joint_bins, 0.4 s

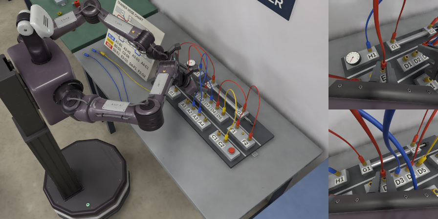R joints 111 56 -117 104 -56 -35 151, 634 -321 107, 70 -25 -67, -34 -94 0, 12. L joints 102 -5 -108 69 -45 -15 135, 636 -185 107, 61 -35 -71, -50 -87 0, 12. Torso joints 640. Base. Camera -75 -1072 1333, 32 50 -80, 81 -58 -4

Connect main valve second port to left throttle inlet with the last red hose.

128 128 128 127 129 128 127 1 127 128 128 127 128 128 128 1 128 128 128 128
